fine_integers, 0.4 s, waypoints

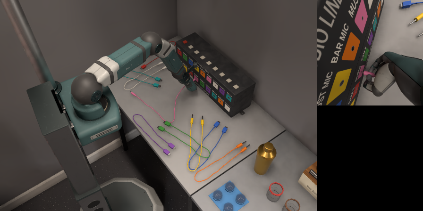R 666 240 43, 50 68 -54, 5 -64 -76, 1, tips 18 34 106, 19 56 108, 6 44 66. Base. Camera -37 -884 1497, 24 57 -78, 89 -46 -6
66566,23963,4291,-21939,2122,-6144,97,1756,3418,10559,1880,5596,10788,639,4433,6577,0,0,0

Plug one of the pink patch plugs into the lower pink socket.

67041,24024,4345,-21916,2114,-6128,0,1891,4071,10291,1973,4834,10373,639,4484,6377,4,0,-1
